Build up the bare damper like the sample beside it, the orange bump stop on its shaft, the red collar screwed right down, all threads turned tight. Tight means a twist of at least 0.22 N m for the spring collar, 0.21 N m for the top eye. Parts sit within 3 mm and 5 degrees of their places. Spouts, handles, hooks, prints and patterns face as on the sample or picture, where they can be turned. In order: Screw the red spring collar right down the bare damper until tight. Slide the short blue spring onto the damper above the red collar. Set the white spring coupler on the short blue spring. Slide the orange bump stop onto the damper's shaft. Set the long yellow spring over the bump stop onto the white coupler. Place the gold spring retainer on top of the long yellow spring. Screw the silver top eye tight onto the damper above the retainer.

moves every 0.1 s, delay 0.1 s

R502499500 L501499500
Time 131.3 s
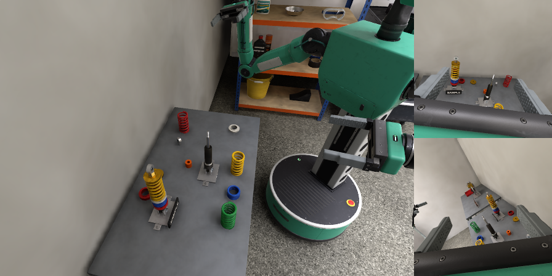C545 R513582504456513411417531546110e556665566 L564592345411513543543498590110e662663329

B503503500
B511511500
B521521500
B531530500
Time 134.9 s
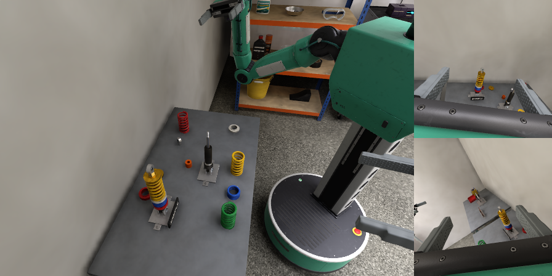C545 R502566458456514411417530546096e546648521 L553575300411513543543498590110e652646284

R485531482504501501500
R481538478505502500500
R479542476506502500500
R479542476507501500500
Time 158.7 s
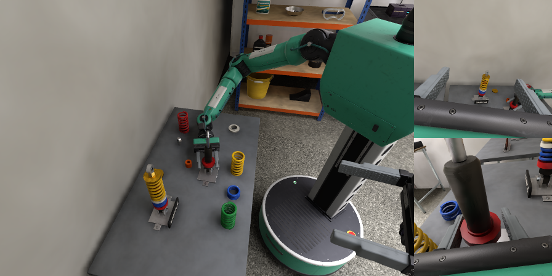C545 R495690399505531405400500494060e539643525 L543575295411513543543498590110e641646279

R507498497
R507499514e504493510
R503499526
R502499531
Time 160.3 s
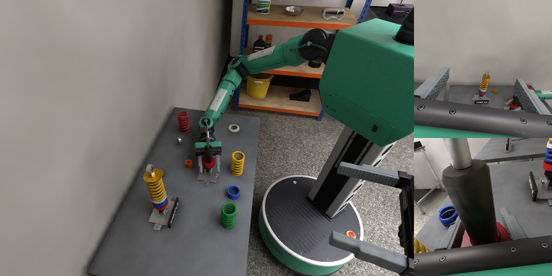C545 R496691396505531405400500495060e539643524 L543575295411513543543497590110e641646279

R501499522
R499499513500500500500
R497499506500499500460
R498499501500499500460
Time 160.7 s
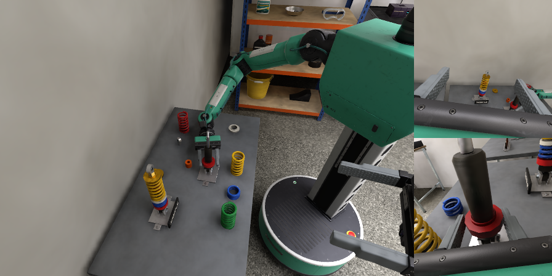C545 R496691404505531405400500495059e541640529 L543575295411513543543498590110e641646279

R500499499500500500460
R500499499500500500490
R500499500500501500490
R500499500500505500490
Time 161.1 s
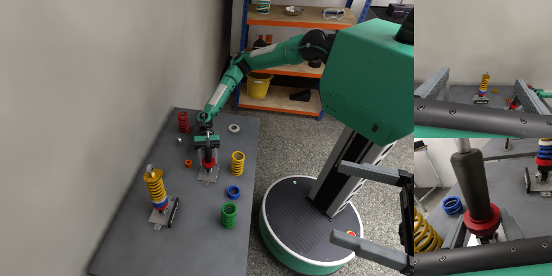C545 R495691405506531405400500494054e541641529 L543575295411513543543498590110e641646279

R499499499500509500500
R499499499500512500500
R499499500500512500500
R499499501500508500500
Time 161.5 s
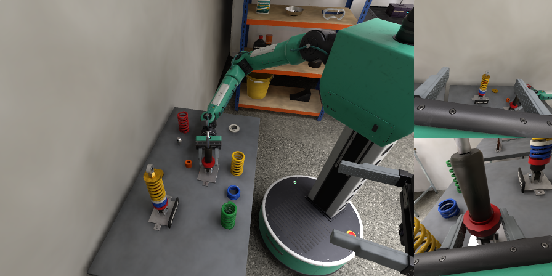C545 R495691404496531405400500504055e543641530 L543575295411513543543498590110e641646279

hold
hold
R500499501500502500517
R500498502 L501499502500500500466
R501496507 L500499507
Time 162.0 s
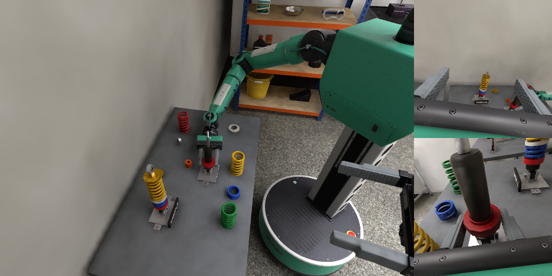C545 R494691405492531405400500508060e544641531 L543575295411513543543497590110e641646279

R503494513 L499500514499501499500
R505491525500501500500 L497505526498502497500
R507487536500501500506 L495512536497502495500
R512485544503503499500e514462530 L494523540497502495500
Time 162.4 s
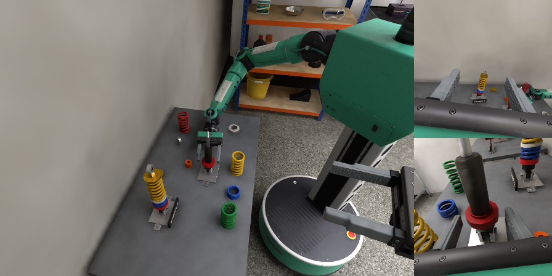C545 R495689411491531405400500510072e546637536 L542576301412515544544498590076e640645280

R517486544505505499500e511451530 L495530537497502495500
R516490532505504500500 L497527526498502496500
R512494519504503500500 L499518514498501497500
R509495513503503499500 L500515508
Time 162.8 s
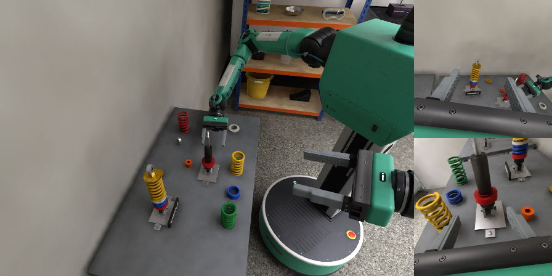C545 R500683428486537408401500515078e552619548 L539587317414524546547498588076e639649283

R509495513503503499500 L500514508499501498500
R509495514503503500500 L500513509499501498500
R510495514503502500500 L500513508499501498500
R510495514503503499500 L501514508499501498500e501508507
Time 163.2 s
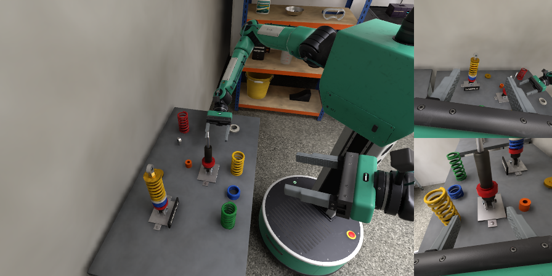C545 R504681434482541411402500520078e554610552 L538593320416527546547498588076e640652284

R510495514503503499500 L500514508
R509495514503503499500 L500514508499500499500
R510495513502502499500e516495508 L500514508498501498500
R510494513503502499500e525504510 L500513508
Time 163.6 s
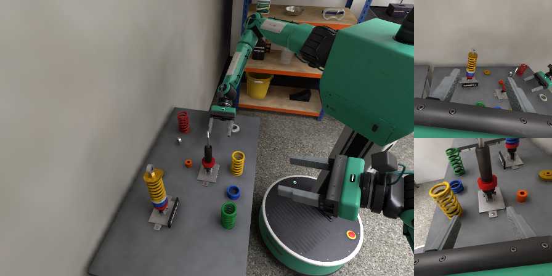C545 R507680440479546414403500524078e558604555 L537600324417530546548498588076e641655287

R509494514503503500500e533512511 L500514508499501499500
R509494515503503500500e537516510 L501515508499500498500
R512493518504504499500e545521508 L501519510499501497500
R514492523505505499500e553521507 L500523514498501497500
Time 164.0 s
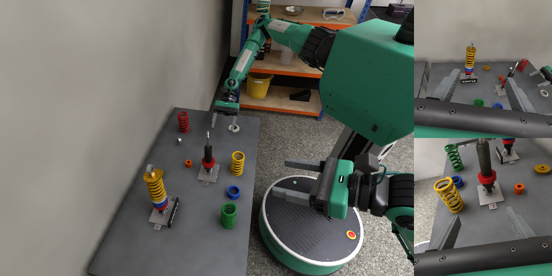C545 R511678446476549416404500527078e572608560 L536607328418533547549499587076e642658288

R516493526506505499500e556520504 L500526515498501497500
R519492530507506498500e562522499 L500531518498502497500
R523490537509508497500e573524493 L499539522497502496500
R526493542510510496500e576524486 L499545526496502495500
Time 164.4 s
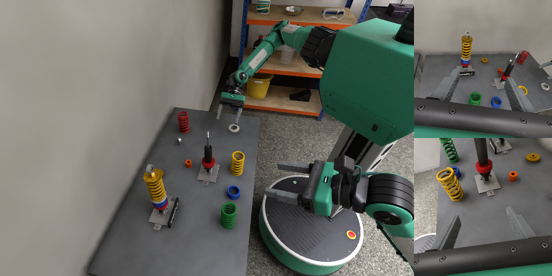C545 R517675458471557423406500535078e598617562 L536619335421538548551499586076e644662292

R525500541511510495500e565520483 L499545527496502495500
R521510535511510494500e549520481 L498546526496502495500
R516521527510510494500e537525479 L498547526496502494500
R510530518509509495500e525532477 L498546527497502495500
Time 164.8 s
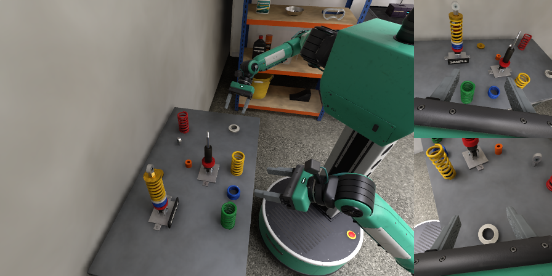C545 R528675476465570438413500549078e628627556 L534639346426547548554500584076e646668299

R506536511508508495500e516539474 L498546527497502495500
R503532506506506495500e509537475 L498545527496502495500
R502522502504504497500e505527481 L498547526496502495500
R501511500502502499500e502515489 L497547526496502495500
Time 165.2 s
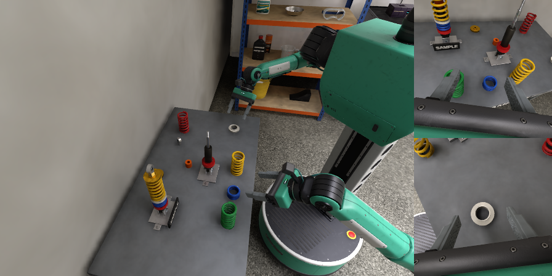C545 R531689482464579451419500559078e636642545 L533660358431555547556499583076e647674306

R501503500 L497546525496502495500
R501500500 L496545524496502495500
L495543520496502496500
L494535515497502497500
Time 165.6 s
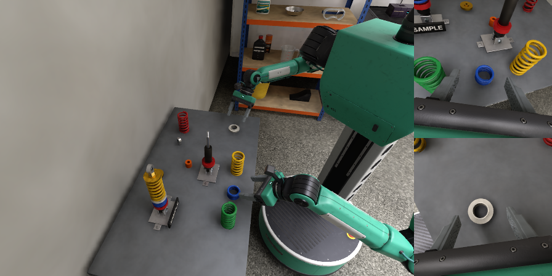C545 R531693482464581453420500561078e637646542 L531681370437563546559500581076e646679314

L495524509498501497500
L497512504
hold
L501500499
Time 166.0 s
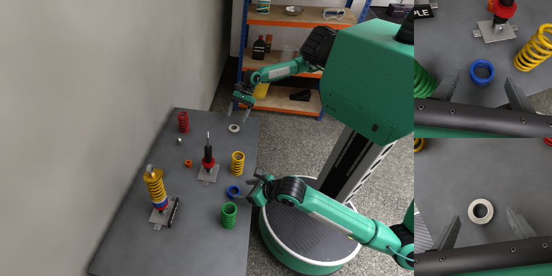C545 R531693482464581453420500560078e637646542 L528692374441567545560500580076e644680318

hold
hold
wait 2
L502498500
hold
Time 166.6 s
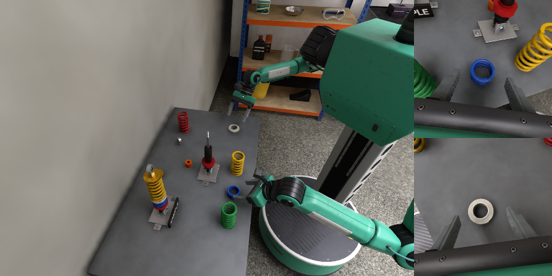C545 R531693482464581453420500560078e637645542 L528693374441567545560500580076e644680318

hold
hold
L499502501
L497506503
L493512506
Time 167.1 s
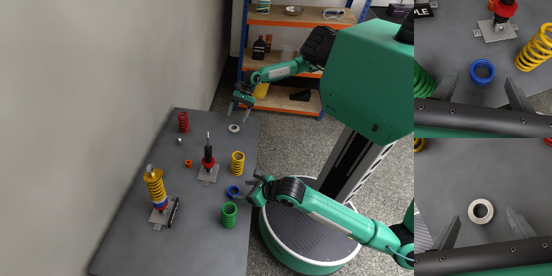C545 R531693482464581453420500560078e637645542 L527693374441567545560500580076e644680318

L491516509
L490516509
L491515507
L493511506
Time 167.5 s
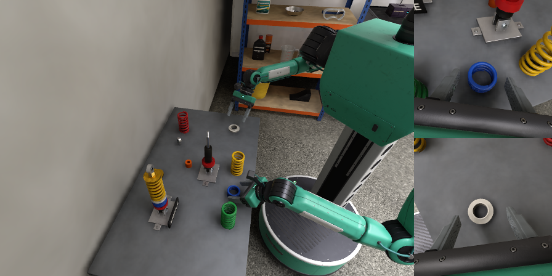C545 R531693482464581453420500560078e637645542 L523700378441567545560500580076e641681322

L496507504
L498503502
hold
hold
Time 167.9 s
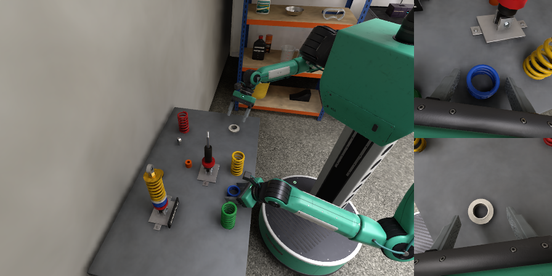C545 R531693482464581453420500560078e637645542 L521703380441567545560500580076e640681324

L502499500500500500460
L502499500500500500460
L501499500500500500460
L501499499500500500460
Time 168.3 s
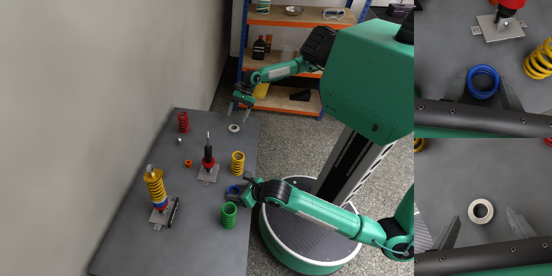C545 R531693482464581453420500560078e637645542 L521703380441567545560500580052e640681324

L501498499500500500490
L501492500500500501490
L501483500500501501490
L501471500
L502460500500502500500
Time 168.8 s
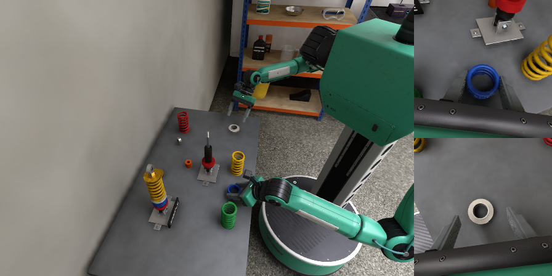C545 R531693482464581453420500560078e637645542 L521700380441567545561500579052e639681323

L502451500500505500500e482490492
L502446501500507500500
L499443504500507500500
L496444508500507500500
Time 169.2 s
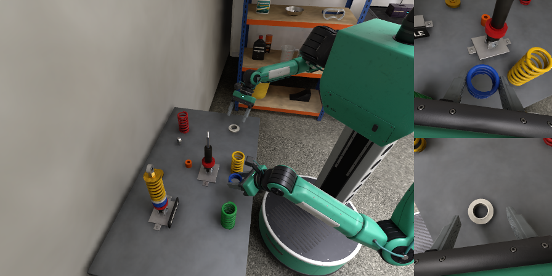C545 R531693482464581453420500560078e637646542 L521680380444567549566500575052e632676319

L492445513500507500500
L488449516500507500500
L484450520501507501500e458475511
L481452524501507501500e458474516
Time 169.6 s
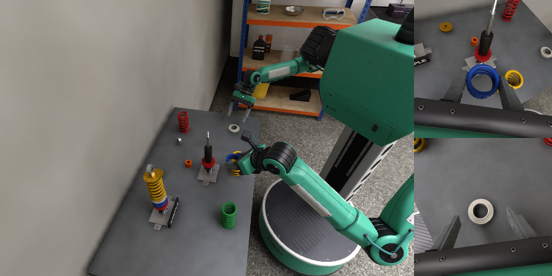C545 R531693482464581453420500560078e637646542 L517657385450567554573500568052e616667318

L477457528500507500500e457471519
L475464530500507500500e459469522
L473474532500507501500e465472524
L474483531500506501500e472476525
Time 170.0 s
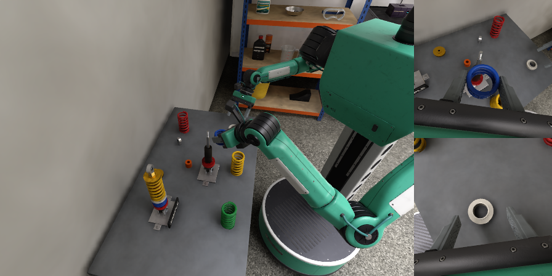C545 R531693482464581453420500560078e637645542 L506639397456567560580499560052e597654325

L481491523500504501500
L489496513
L496498505
L500499501501500500500
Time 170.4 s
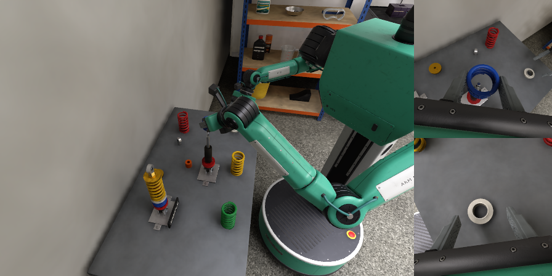C545 R531693482464581453420500560078e637645542 L497635407460567562584500554052e588646334

hold
hold
L501505499
L500512499
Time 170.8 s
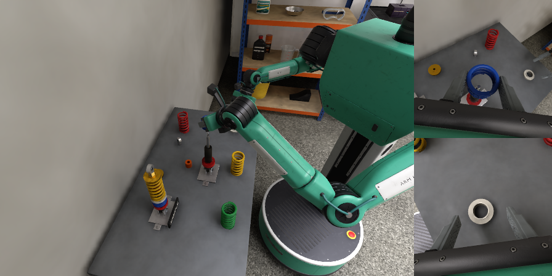C545 R531693482464581453420500560078e637645542 L496635407460567563584500554052e588646334

L500521499
L500528500
L501537500e512518504
L501542499e514520505
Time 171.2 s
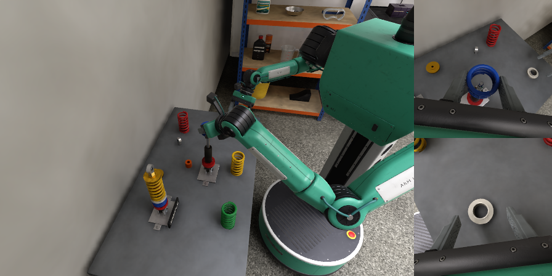C545 R531693482464581453420500560078e637645542 L496644407460567563584500554052e590650334

L501544499e514519504
L501545499e514517504
L502545500e513515504
L501543500e512514505
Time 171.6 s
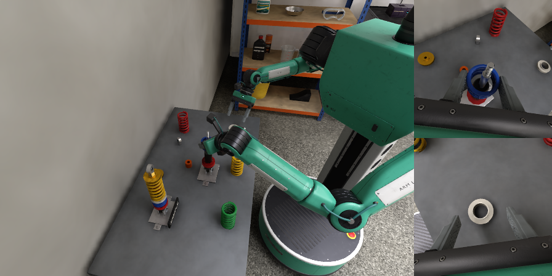C545 R531693482464581453420500560078e637645542 L496664407460567563584500554052e597659336

L501536499
L501527499
L501517499
L502509500
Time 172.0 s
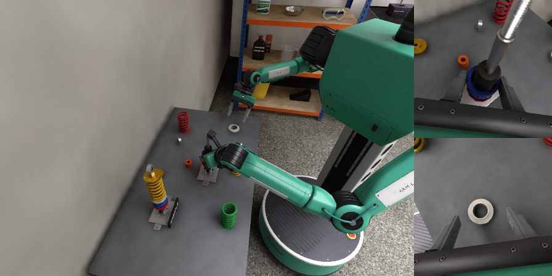C545 R531693482464581453420500560078e637645542 L496680407460567563584500554052e601664337

L501503500
hold
hold
R501503498e499507495
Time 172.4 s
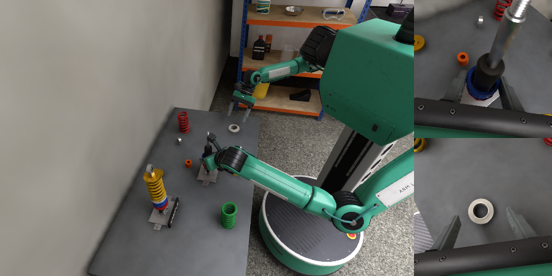C545 R531693482464581453420500560078e637645542 L496683407460567563584500554052e602664338

R500507495e500515489
R499513492e500522482
R498517489e498520483
R497518489
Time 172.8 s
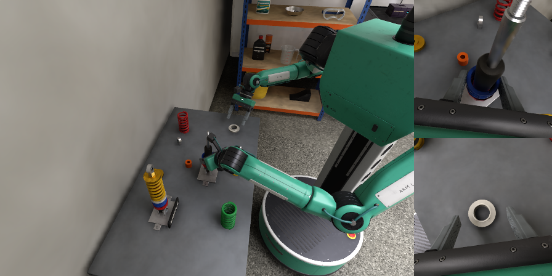C545 R530697479464581453420500560078e638651538 L496683407460567563584500554052e602664338

R496516491
R496513494
R497508496
R499504498
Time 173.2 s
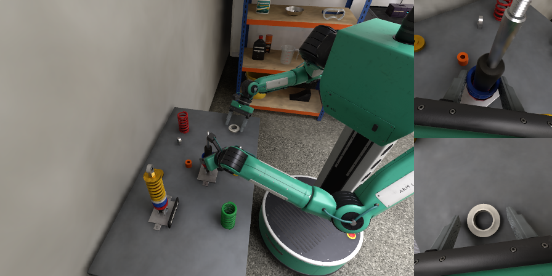C545 R528704476464581453420500560078e636656534 L496683407460567563584500554052e602664338

hold
hold
R501498499500500500460 L501501500499500500520
R501499499500500500460
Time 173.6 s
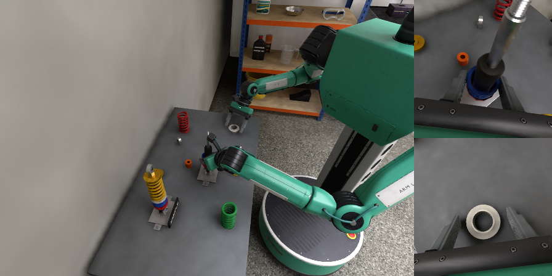C545 R528705475464581453420500560078e635657534 L496683407460567563584500554052e602664338

R501499500500500500460
hold
hold
R501499499500500500460
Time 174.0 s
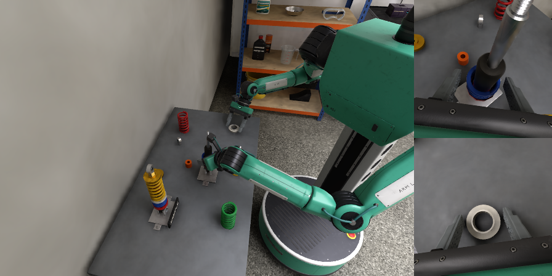C545 R528705475465581453420500560056e635657534 L496683407460567562584500554072e602664338

R501499499500500500490
R501499500500500500490
R501498500500500500490 L502498499
R501493500 L504496495
R501485499 L508493489
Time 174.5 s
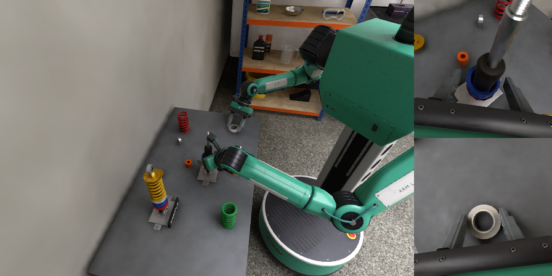C545 R528705475465581453420500560054e635657534 L496683407460567562584500554072e602664338

R499475494501499500500 L514487480
R496468487501496500500 L521482472500498500504e516507478
R491464477500493500500 L527478467500494500500e523510475
R487463470499491500500 L532476466500491500500e528510473
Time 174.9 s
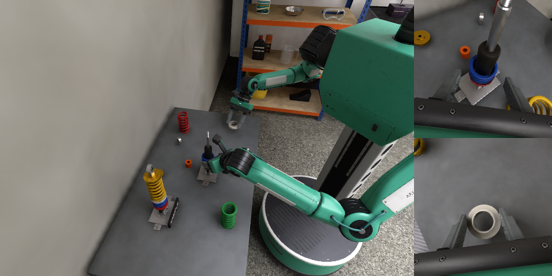C545 R527695472466581453419500558054e631656537 L502678399459567562583500555076e607666331

R485463466500490500500 L535476468500489500500e529509475
R484462465500489500500 L536476468500488499500e529509477
R485462465500489500500 L537476468500487499500e528507479
R485462465500489501500 L536475467499487499500e527505480
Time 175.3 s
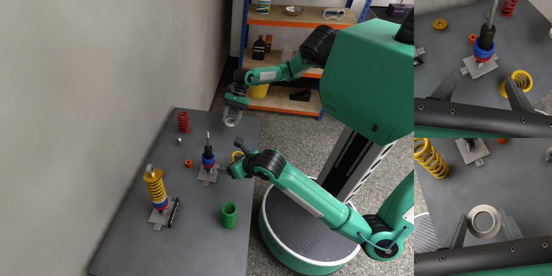C545 R520679458473581448411500546054e607658541 L516668385450568554574500568076e619670320

R485462465499489501500 L534475466499487499500
R484462464499489500500 L532475464500486499500
R484463465500489500500 L528475461500486499500
R485463466500489500500 L524476458500486499500
